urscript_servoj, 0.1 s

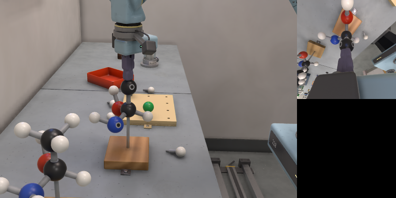R joints -34 39 -48 87 7 80 4, 605 50 227, -1 -1 -100, -71 -70 1, 0. Torso joints 481. Base. Camera 554 819 475, 0 -93 -37, -100 -1 3
servoj([-0.5992, 0.6815, -0.8316, 1.5132, 0.1197, 1.4036, 0.0725])
rq_move(255)
set_torso([0.481])
set_base([0.000, 0.000, 0.0000])

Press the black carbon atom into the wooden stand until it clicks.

servoj([-0.5970, 0.6897, -0.8267, 1.5235, 0.1333, 1.3845, 0.0737])
set_base([0.000, 0.000, -0.0002])
